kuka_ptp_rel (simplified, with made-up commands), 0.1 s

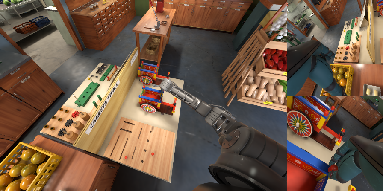R joints 0 44 0 86 10 -72 70, 481 -599 1062, 1 0 -100, 42 -91 1, 10, tips 15 31 124, 24 55 126, 5 56 125, -11 43 56. L joints 36 79 6 113 98 -96 2, 420 401 1542, 0 0 -100, -88 47 0, 96, tips 15 12 123, 21 -106 124, 4 -106 125, -13 -107 122. Torso joints 732. Base. Head -48 55. Camera 209 -54 1806, 39 -43 -81, -74 -67 0

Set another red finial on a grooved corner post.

R: PTP_REL {A1 -0.02, A2 -0.03, A3 -0.02, A4 -0.04, A5 -0.04, A6 0.06, A7 0.02}
R: GRIP(11.4)
R: SET_thumb({thumb_x -0.6, thumb_y -4.2, thumb_z 0.6})
R: SET_index({index_x 0.7, index_y 3.6, index_z 0.5})
R: SET_middle({middle_x 0.0, middle_y 2.5, middle_z 0.5})
